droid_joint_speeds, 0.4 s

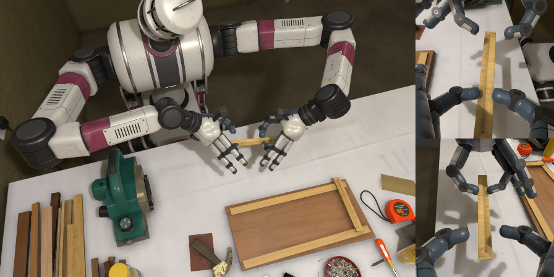R joints 139 23 88 121 74 39 -61, 552 150 138, 19 78 -60, 98 -17 9, 38, tips 0 -29 129, 23 103 129, 0 27 130, -23 103 129. L joints -24 108 -115 111 143 70 -161, 569 228 118, -9 -73 -68, -99 15 -3, 15, tips 0 19 129, 23 -85 142, 0 -14 131, -23 -86 141. Torso joints 23. Camera 973 -46 873, -52 13 -85, 27 96 -2

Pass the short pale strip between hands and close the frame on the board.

[-0.06, -0.04, -0.02, -0.03, -0.12, -0.02, 0.05, 0.75, 0.000, 0.008, -0.001, 0.000, 0.000, 0.000, 0.000, -0.009, -0.001, 0.000, 0.000, 0.000, 0.00, 0.00, 0.00, -0.01, 0.00, 0.00, 0.00, 1.00, 0.000, 0.000, 0.000, 0.000, 0.000, 0.000, 0.000, 0.000, 0.000, 0.000, 0.000, 0.000, 0.000]
